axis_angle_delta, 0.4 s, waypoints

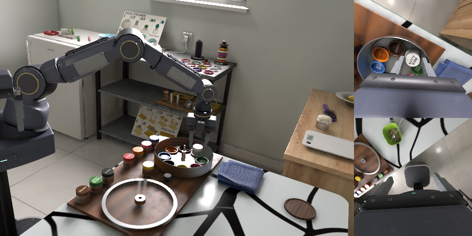R 444 45 328, 0 0 -100, 0 -100 0, 110. L 308 726 63, 0 0 -100, 64 77 0, 47. Base. Camera 1133 45 655, -75 52 -42, 53 84 9

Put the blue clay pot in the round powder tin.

right position: 0.0 0.0 0.0; rotation: 0.75 -0.66 -0.02 0.1
left position: -6.4 -5.4 3.0
